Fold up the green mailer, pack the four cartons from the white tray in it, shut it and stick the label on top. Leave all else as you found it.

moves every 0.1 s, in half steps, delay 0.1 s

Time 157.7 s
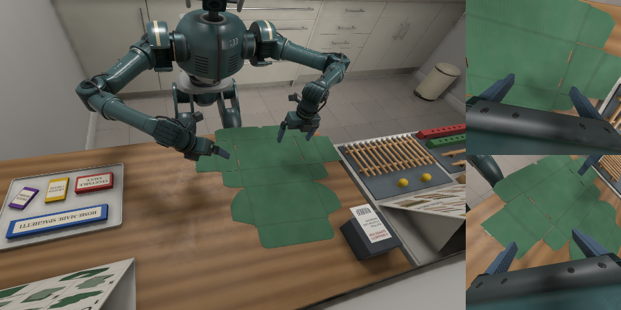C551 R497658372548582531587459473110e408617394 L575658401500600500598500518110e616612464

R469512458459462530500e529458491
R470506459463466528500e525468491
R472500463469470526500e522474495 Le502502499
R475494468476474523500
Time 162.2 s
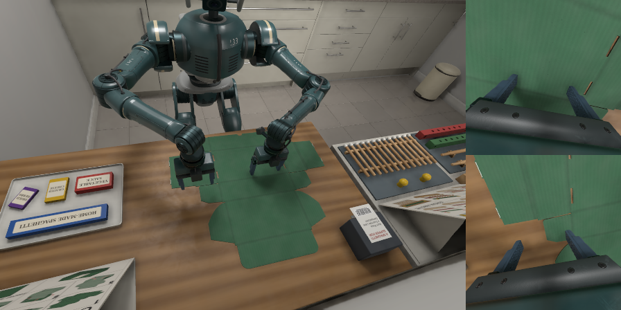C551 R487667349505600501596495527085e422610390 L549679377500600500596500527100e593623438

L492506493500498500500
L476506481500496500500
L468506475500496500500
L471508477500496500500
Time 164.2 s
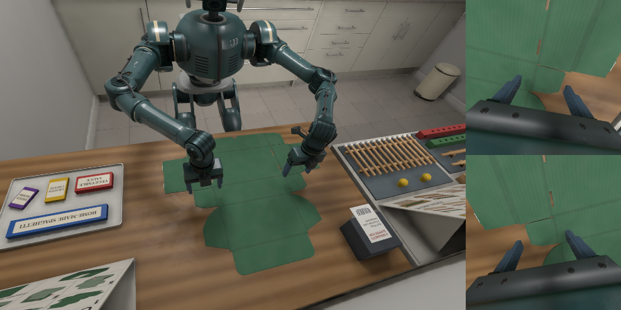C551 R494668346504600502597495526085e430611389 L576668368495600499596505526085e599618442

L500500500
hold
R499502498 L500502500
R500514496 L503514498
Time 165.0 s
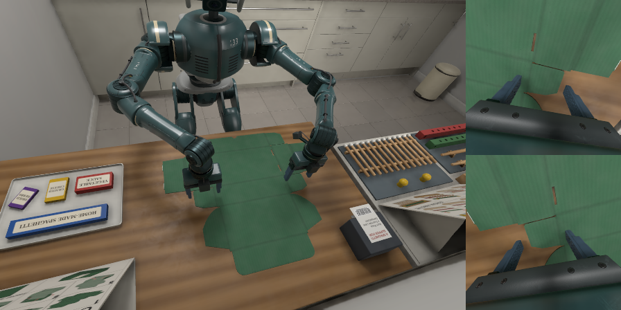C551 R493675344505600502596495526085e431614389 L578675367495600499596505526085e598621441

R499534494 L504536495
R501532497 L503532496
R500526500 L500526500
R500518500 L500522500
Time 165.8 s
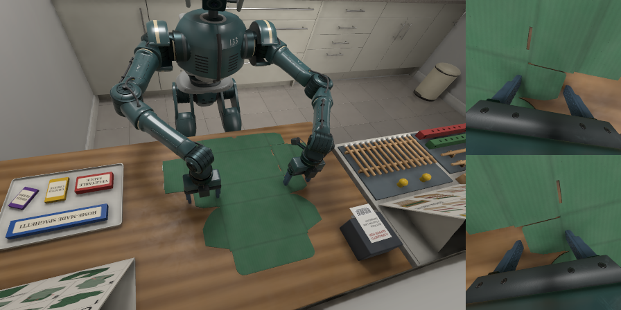C551 R493680344504600500596496526085e432617389 L579679367497600498597503526085e596623441

R501502506 L496502500
R505500509503502496500 L492500498
R510500510 L486500496499500503500
R516500507 L484500495
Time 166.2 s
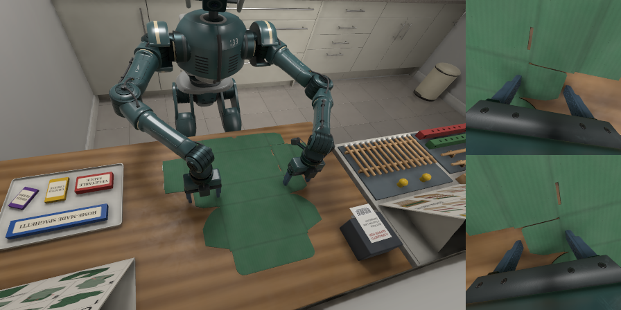C551 R494680345504600501597496525085e431617389 L577679366496600499597504526085e596623440

R516502505 L486500496
L490500499
L492500498
R508500502
hold
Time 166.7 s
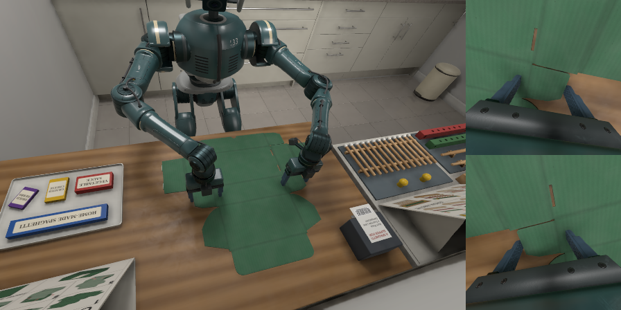C551 R495680345504600501597496525086e433617389 L576679366497600499596504526086e596623440

hold
R506490503 L495490498
R505480502 L495480498
R505474502 L492472498
R511470503 L487470498e499482498
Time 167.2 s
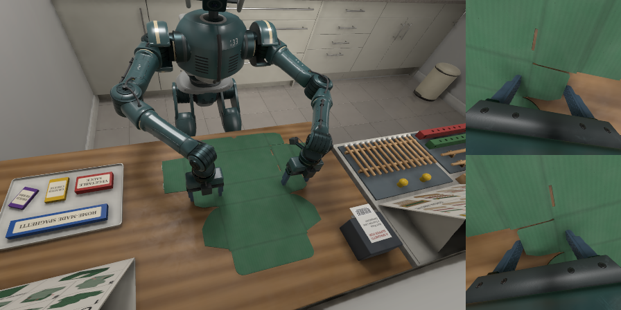C551 R495678345504600501597496525086e432615389 L576677366496600499596504526086e596622440

R522458506502500495500 L476460495498502505500e498476497
R535446510503500489500 L463448491497502511500
R553450516505498484500 L446450485495502516500
R565462519505498481491 L433462482495500519491
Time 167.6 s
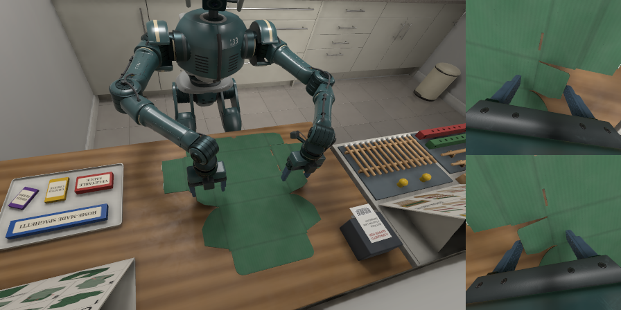C551 R499668346508600502597492525087e434611389 L572667365493600498596507526087e595617438

R573484521506498478500 L427486479494500522500
R573510521507498476480 L428512481495502524483
R563540518509500475500 L437540482496502525500
R546562513510500476492 L455534484493500524491
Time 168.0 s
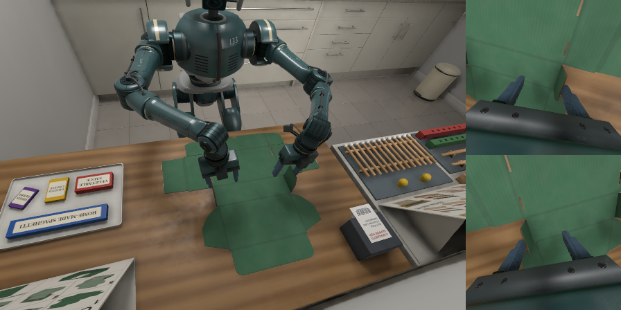C551 R512661350521598504594478525064e439611389 L559664362480598494595521525067e591620436

R526580506508500482500 L465544487495500519500
R525560504504500482500 L475550491496500514500
R516530505 L487532498498500508500
R505512502
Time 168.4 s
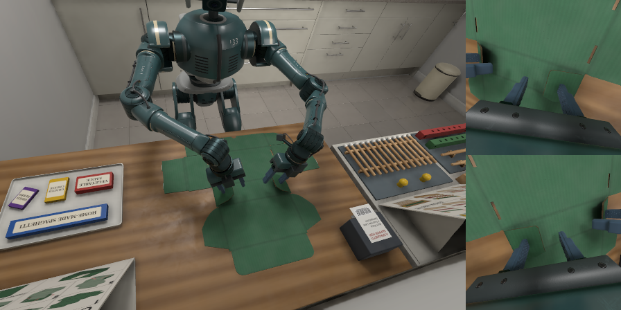C551 R519674352533594509591466524060e439620389 L552673360468594491591533524060e591626437

hold
hold
L500502500
R497496499 L504496500
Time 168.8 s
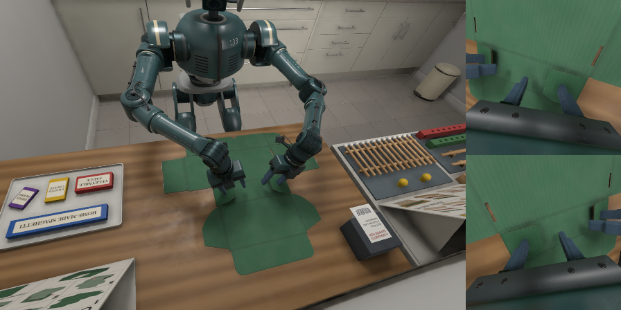C551 R519674352533594508591466524060e438620389 L552674360467594491591534524060e591626437

R476470493 L524472507
R450444484 L551446513e530466517
R427444479 L571444520e538470527
R418462484500500500525 L579460527500500500525e539480529
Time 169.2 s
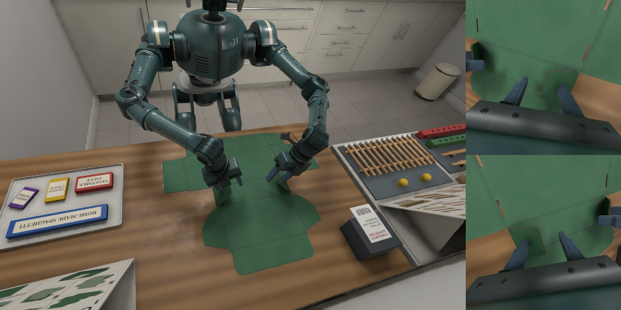C551 R512667350533594508591466524060e431616389 L559666362468594491591534524061e596622440

R417472512499500507500 L566472553503500494500
R421474544496500514500e422472512 L546474578504500486500
R416484554495500516500 L545484589505500484500
R407502547496500518500 L554500589505500484500
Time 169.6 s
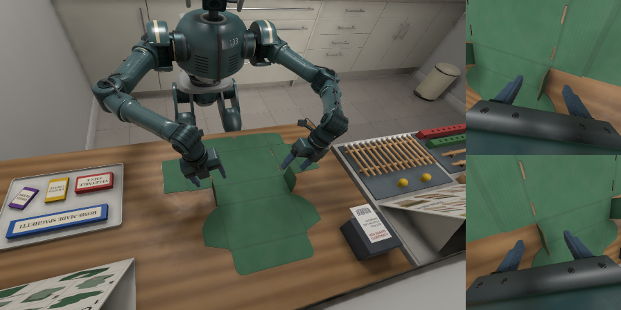C551 R494660354528596506593472524085e414612392 L572660374474596492593527525086e608619452

R407520538496500518500 L560520583507500484500
R409534535496500518500 L561534576507500484500
R415552529498500517500 L558552566505500484500
R424566520497500515500 L554566557505500484500
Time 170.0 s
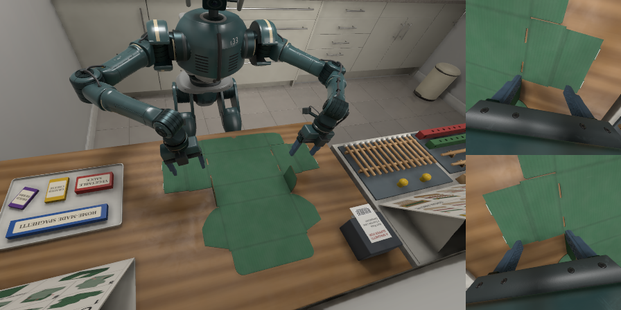C551 R475665363515599503596484525085e399612398 L585665391485599496595515526086e616620466

R436568513497500515500 L548568544506500485500
R450560509498500513500 L539558533505502488500
R473540506498500508500 L521540518
R495522503 L503522505501500497500
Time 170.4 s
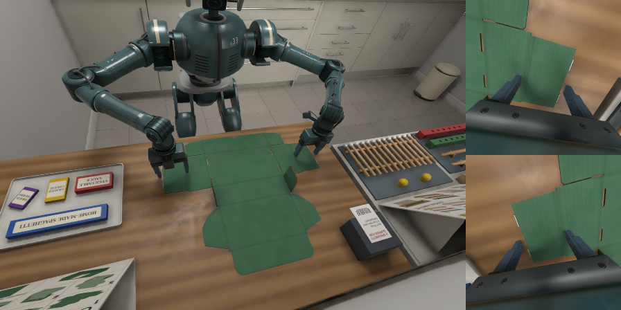C551 R462679366506600502597494525085e394616401 L594678400495600499597505525086e618623473

R508508502 L492510498
R513502502 L486504496
R516502505 L484502495
R516502505 L484502495
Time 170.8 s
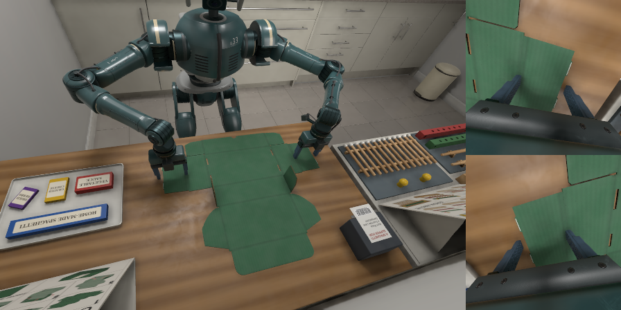C551 R463680366504600501597495525086e395616401 L593679400497600499597504526086e618624472

L489502497
hold
L495502498
hold
R504502500
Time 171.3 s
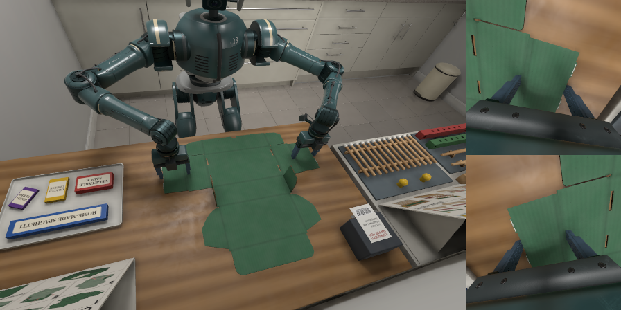C551 R465680366504600501597496525086e396616400 L592679399497600499597503526086e618624471

L493502499
R507502501 L492502498
hold
L492502498
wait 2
R507490501 L492490498
R505478502 L495478498
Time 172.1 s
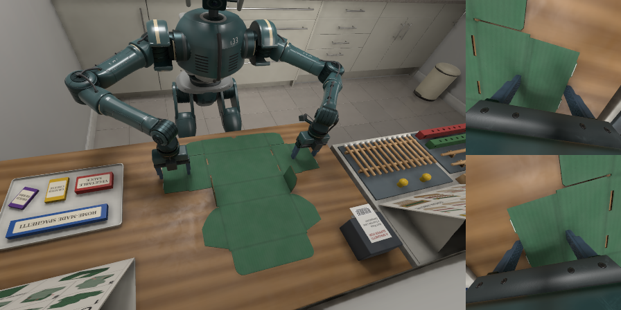C551 R465680366504600501597496525087e396616400 L592679399497600499597503526087e618624471

R508468502e500482500 L492470498e502494499
R514466504 L486466496e501482493
R527452508502498495500 L475452491498500505500
R544440512503498489500 L456438488499500510500
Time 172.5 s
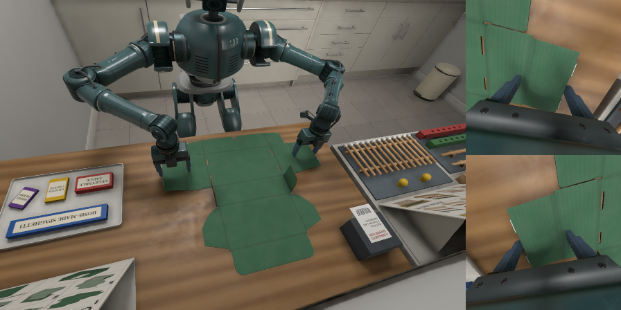C551 R466674367504600501597496525087e397613399 L591673399497600499596503526087e618620470

R560444517504500486500 L440444483496502514500
R573458521505500484488 L427460479495502516488
R583482525506498483500 L416484476496502518500
R584510524507498480477 L414510477496502521482
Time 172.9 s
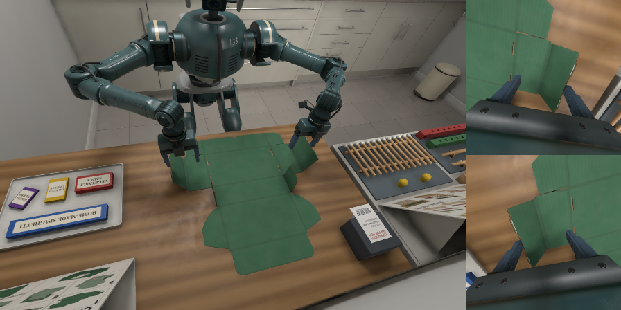C551 R477661370511599502596489525081e403609396 L580660396491600496596510526077e615618464

R575540520507500480500 L424540478497502523500
R559562515507500480493 L442564482496500521494
R540580510507500487500 L459582488499500514500
R533568507503500489500 L467570491497500511500
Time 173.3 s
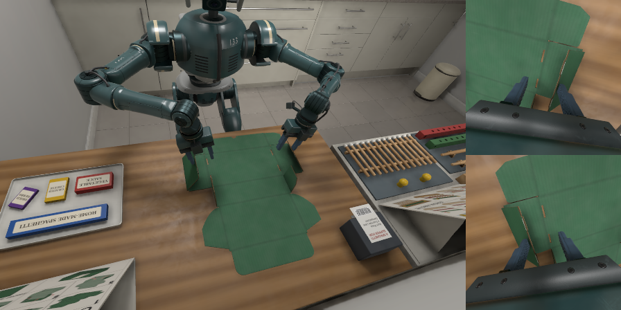C551 R491669373522597506594477525059e408616394 L565668392479598494594522525061e613624461

R519542505 L482542496e497512499
L492516498
L497502499
hold
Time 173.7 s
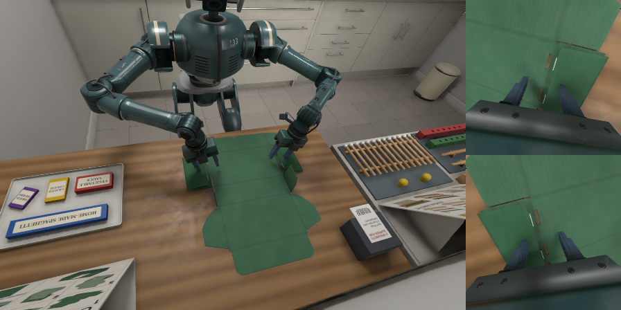C551 R494675374525597506593474525060e409619394 L562675392476597493594525525061e612626461

hold
R500496500e500492500 L500498500
R486470496e490482503 L513472502
R468444492e471470509 L530444508
R449442487e460476515 L552440515
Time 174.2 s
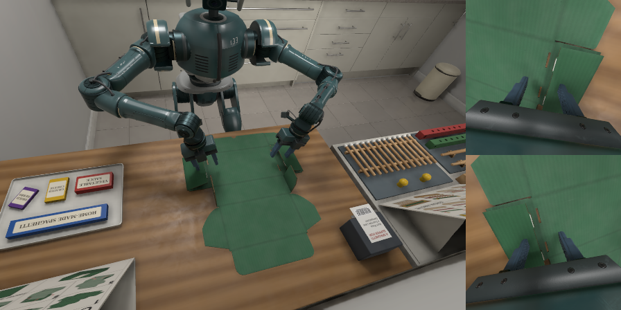C551 R491669373526596506593474525059e406615395 L565669392476597493594525525061e614623462

R435456481e452482520 L565454519
R425468480 L572468519
R432474481500500500491 L566476520500502500535
R486464492503504501500 L512464509499508498500
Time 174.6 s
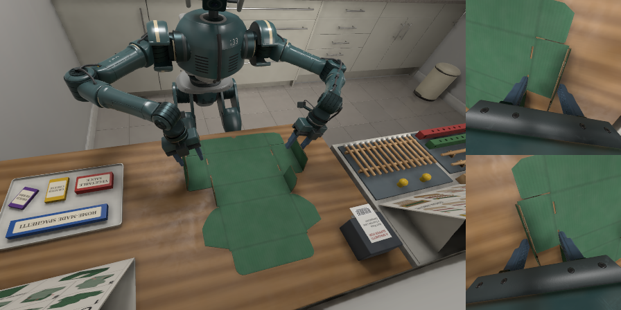C551 R477661370526596506593473524059e396612400 L579661396475597493594526524066e618620470

R547456501507512501500 L451454498497520495500
R583466504518532499500 L414466498497542490500
R589486499528552496500 L406486504494560485500
R589500496531560494500 L407502513493568483500
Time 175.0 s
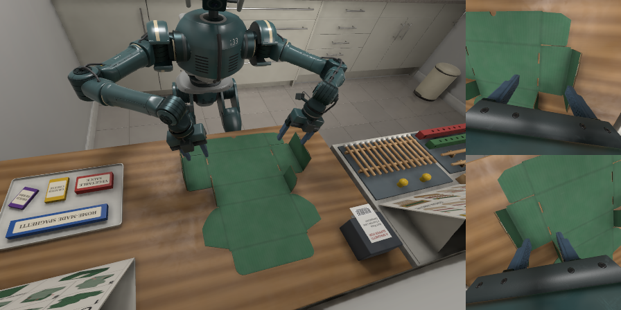C551 R491655369529595512596471500050e407610395 L565654397480598496598519496096e614618461

R588506494531562494500 L411512522493570483500
R586512491532562496500 L419522536493572483500
R584520487534560495500 L425530546492572486500e479500471
R584526485531560494500e557516491 L427534550492570486500e480502472
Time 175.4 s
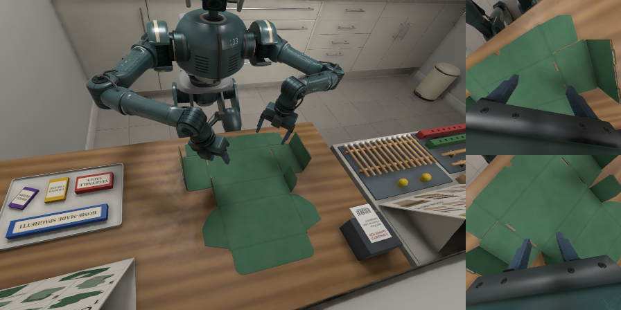C551 R509657367538590518584474451050e421613390 L548658404491600498584506446096e609618453

R583530484531562494500e555516492 L432536550494570485500
R582530482531562494500e554520495 L438548544493570483500
R580534483531562494500e549520498 L446560535494566485500
R575542486531562494500e546526500 L461570520495546491500
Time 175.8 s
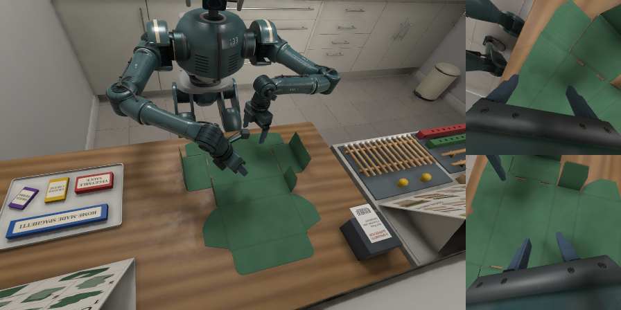C551 R527664364550585518551488415050e433617389 L534669413502600494546494411096e602621446

R564548487529558495500 L477568504498522497500
R543560492519538496500 L489548497
R523568496 L498528497
R509552500 L501510497
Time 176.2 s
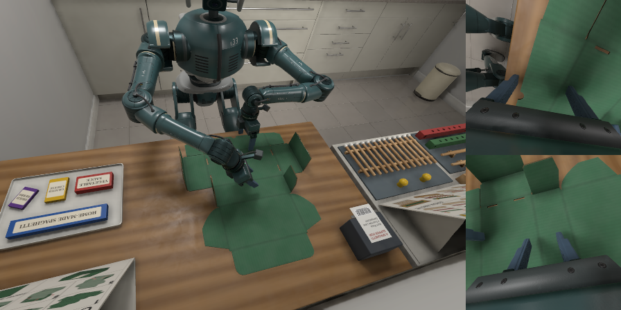C551 R537676362556581515525500403050e440624390 L531679414503600493537493407096e600626444

R502530499
R499522498
R499526498
L504506491
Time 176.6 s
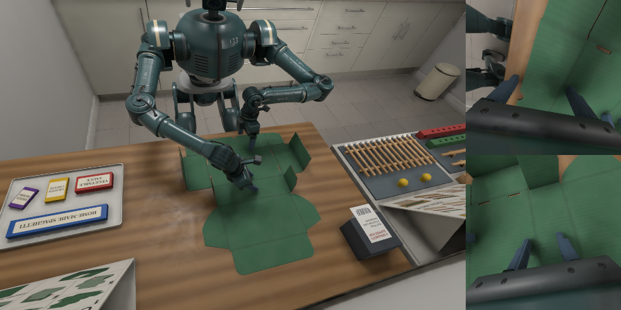C551 R537679362558580515526500403051e441626390 L531679414502600494537493407095e600626444

R498528501499500503500 L506506483
L508506477
R498526505 L509504475
R497526506 L507504480
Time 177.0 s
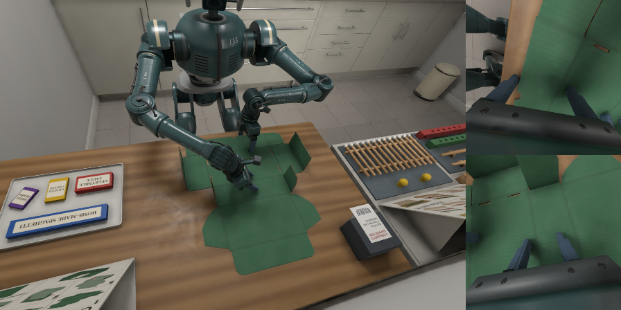C551 R537679362558580515525500403051e440626390 L531679412502600496536495407098e600626444

hold
hold
L505498488490496506500
L506492490485496515500
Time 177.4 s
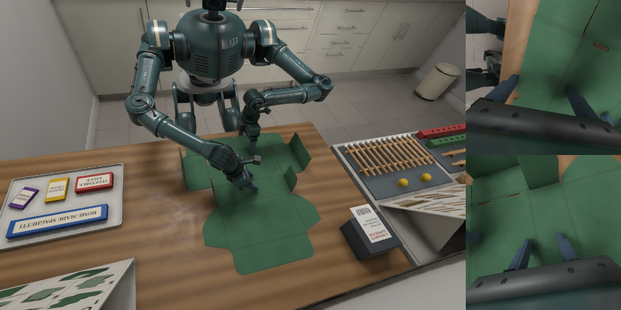C551 R537679362558580515525500403049e440626390 L531679412500600495536495407098e600626445

L506490490482496526500
L505488488483498530500
L503486485484504529500
L500484484489512525500
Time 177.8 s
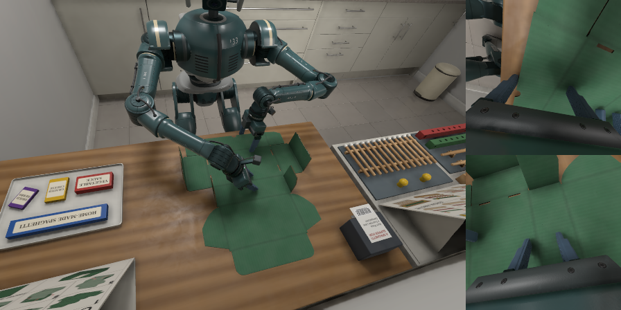C551 R537679362558580515525500403049e440626390 L531677411480597486536494407098e608629455

L496480481493524516500
R498528505 L495476478494528506500
L495466480498520501500
L502456476
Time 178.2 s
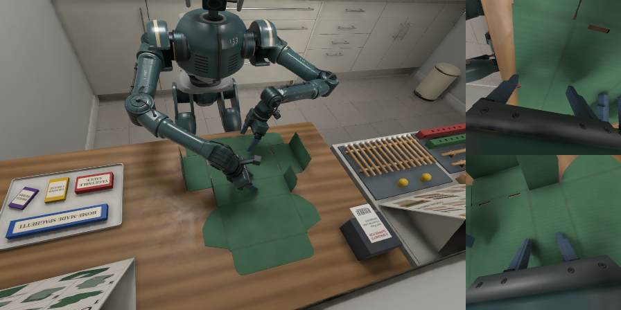C551 R537679362558580515525500403050e440626390 L530672408471595487520493402096e609627456

L509456467
L513464461500500500488
L513476461501498493500
L513484465504494486477
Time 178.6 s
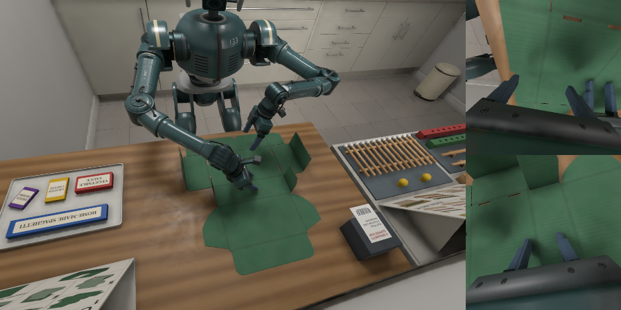C551 R537679362558580515525500403050e440626390 L532664401473595488519493402085e607623452

L512492468504492482500
L511500471504492482483
L510504474504492482500
L510506476506492483484
